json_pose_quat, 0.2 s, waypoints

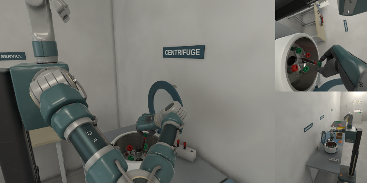R 389 -107 241, 29 52 -81, -72 67 17, 4, tips 15 33 124, 16 58 126, 7 45 63, -10 42 56, -22 42 51. Base. Camera 59 -653 605, 46 85 -25, 87 -48 -3
{"arm": {"position": [0.389, -0.107, 0.241], "rotation": [0.243, -0.358, 0.880, 0.194], "gripper": 0.004, "thumb": [0.015, 0.033, 0.124], "index": [0.016, 0.058, 0.126], "middle": [0.007, 0.045, 0.063], "ring": [-0.010, 0.042, 0.056], "little": [-0.022, 0.042, 0.051]}, "base": [0.000, 0.000, 0.000]}

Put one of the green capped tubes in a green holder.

{"arm": {"position": [0.372, -0.075, 0.223], "rotation": [0.223, -0.367, 0.880, 0.202], "gripper": 0.000, "thumb": [0.017, 0.046, 0.120], "index": [0.018, 0.042, 0.120], "ring": [-0.010, 0.043, 0.056], "little": [-0.021, 0.041, 0.052]}}
